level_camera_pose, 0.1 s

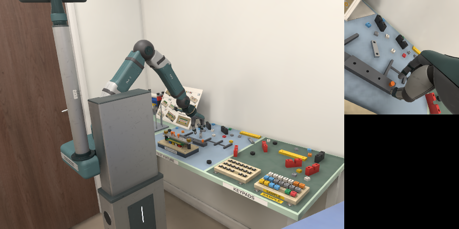R 122 561 1447, 0 100 0, 82 0 57, 14, tips 16 26 124, 15 68 126, 7 43 74. Base. Camera 1518, -2 30 96, 100 6 0
R531640612500600500582500557014t500500500i500500500m500500500 B500500500

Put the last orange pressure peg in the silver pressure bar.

R536642613500600500583500556014t500499500i501499500
